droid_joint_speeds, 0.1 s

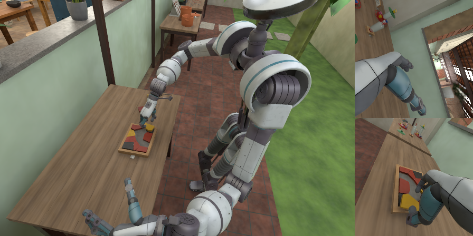R joints 49 58 -71 123 44 -47 18, 495 -121 70, 2 1 -100, 65 76 2, 30, tips 24 23 135, 25 93 136, 8 55 93. L joints 12 15 40 111 76 -62 57, 607 476 347, 59 -80 13, -80 -54 26, 119, tips 21 13 152, 30 -130 154, 6 -130 154. Torso joints 560. Base. Camera 474 748 949, -14 -72 -68, -99 11 9

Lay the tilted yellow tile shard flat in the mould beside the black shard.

[-0.07, -0.05, -0.05, -0.12, -0.04, 0.11, -0.10, 0.75, 0.000, 0.000, 0.000, 0.000, 0.000, 0.000, 0.000, 0.000, 0.000, 0.00, 0.00, 0.00, -0.01, 0.00, 0.00, 0.00, 0.00, 0.000, 0.000, 0.000, 0.000, 0.000, 0.000, 0.000, 0.000, 0.000, 0.000, 0.000, 0.000, 0.00]
